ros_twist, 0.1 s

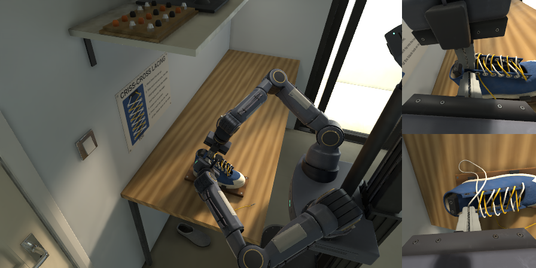R 565 -28 173, 36 -3 -93, -93 8 -36, 3. L 569 5 167, 21 -88 -42, -83 7 -56, 2. Base. Camera 363 818 1047, 21 -73 -65, -96 -28 0

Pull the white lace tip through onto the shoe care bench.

right_twist: {linear: {x: 0.000, y: 0.000, z: 0.000}, angular: {x: 0.00, y: 0.00, z: 0.00}}
right_gripper: {position: 0.018}
left_twist: {linear: {x: 0.000, y: 0.000, z: 0.000}, angular: {x: 0.00, y: 0.00, z: 0.00}}
left_gripper: {position: 0.003}
cmd_vel: {linear: {x: 0.000, y: 0.000}, angular: {z: 0.00}}
